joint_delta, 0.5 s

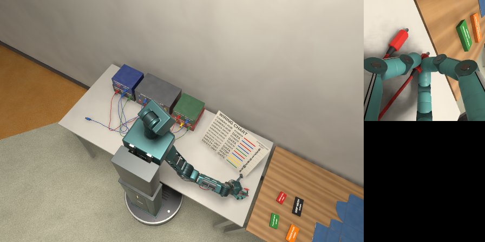R joints 87 28 68 40 -73 31, 190 -614 828, 15 -81 -56, -80 -43 42, 5, tips 0 -14 151, 3 2 147, -13 7 152. Torso joints 643. Base. Camera -345 -269 2449, 44 16 -88, 47 -88 8

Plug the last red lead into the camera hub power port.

R500493558491461533495t500502499i506503503m503498498 B500500500
